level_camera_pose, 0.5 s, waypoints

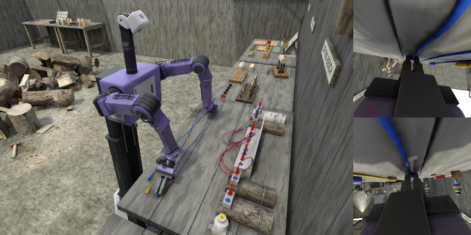R -105 864 699, -34 61 -71, 91 0 -43, 11. L 273 863 1478, 34 62 71, -90 0 43, 11. Base. Camera 883, -1 53 85, 100 2 0
R474716425466561429591500457011 L568716620534562571410500543011 B500500500

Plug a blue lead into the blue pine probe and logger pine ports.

R479694422473578443574479436000 L571681610526580554404521517000
